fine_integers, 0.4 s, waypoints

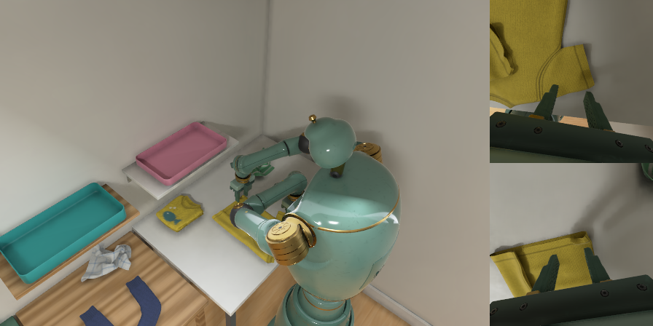R 517 -78 828, 5 -1 -100, -8 -100 0, 44. L 277 -140 833, 0 -1 -100, -8 -100 1, 44. Base. Camera -259 814 2106, 48 -56 -67, -75 -66 1
51735,-7785,82811,31330,-1244,801,4352,27652,-13982,83290,31280,-1187,-13,4411,0,0,0

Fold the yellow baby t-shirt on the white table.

51683,-7738,82845,31326,-1239,816,4352,27658,-13958,83318,31277,-1188,-1,4411,-124,-3064,3
